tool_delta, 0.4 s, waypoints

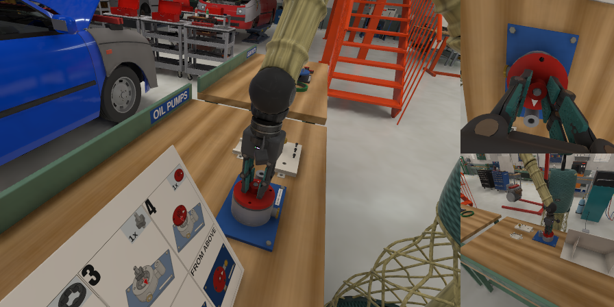R 91 381 452, 0 100 -1, -89 0 46, 27. Base. Camera 477, 4 55 84, 100 -8 0

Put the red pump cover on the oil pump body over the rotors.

R500500505500500500489 B500500500
